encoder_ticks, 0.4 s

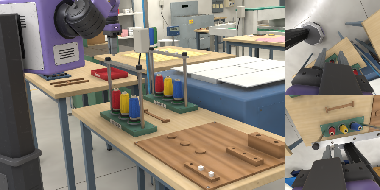R joints 136 -8 38 84 -5 -69 91, 495 23 314, -1 0 -100, -43 -90 1, 14. L joints 116 89 80 132 56 127 -76, 360 331 360, 0 0 -100, 97 26 0, 41. Torso joints 838. Base. Camera -784 -1088 534, 77 58 -25, 59 -81 -6
3599,1958,2483,3000,1993,1261,3086,14,3368,3059,2960,3544,2689,3491,1179,41,838,0,0,2048

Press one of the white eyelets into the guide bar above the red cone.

3596,1956,2483,2999,1989,1266,3083,0,3369,3059,2960,3544,2689,3491,1179,41,837,0,0,2048
